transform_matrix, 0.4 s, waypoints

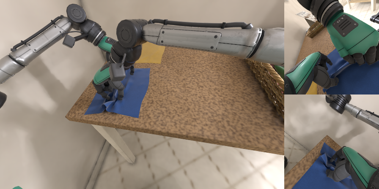R 433 254 815, -1 3 -100, -23 97 3, 16, tips 15 25 124, 15 68 126, 7 44 74, -10 40 66, -21 39 60. L 555 272 825, 0 1 -100, -20 98 0, 30, tips 15 -16 125, 15 -78 125, 6 -44 74, -10 -40 66, -21 -39 59. Base. Head 22 28. Camera 242 35 1096, 59 33 -74, 35 -93 -14
right matrix: -0.974 -0.227 -0.011 0.433 -0.228 0.973 0.028 0.254 0.005 0.029 -1.000 0.815; gripper: 0.016; thumb: 0.015 0.025 0.124; index: 0.015 0.068 0.126; middle: 0.007 0.044 0.074; ring: -0.010 0.040 0.066; little: -0.021 0.039 0.060
left matrix: -0.979 -0.203 0.004 0.555 -0.203 0.979 0.005 0.272 -0.005 0.004 -1.000 0.825; gripper: 0.030; thumb: 0.015 -0.016 0.125; index: 0.015 -0.078 0.125; middle: 0.006 -0.044 0.074; ring: -0.010 -0.040 0.066; little: -0.021 -0.039 0.059
base: 0.000 0.000 0.000
head: 0.386 0.488

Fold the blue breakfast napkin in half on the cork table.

right matrix: -0.974 -0.227 -0.012 0.434 -0.228 0.973 0.027 0.253 0.006 0.029 -1.000 0.813; gripper: 0.022; thumb: 0.015 0.019 0.126
left matrix: -0.979 -0.203 0.004 0.556 -0.203 0.979 0.005 0.266 -0.005 0.004 -1.000 0.823; little: -0.021 -0.038 0.059
head: 0.385 0.488
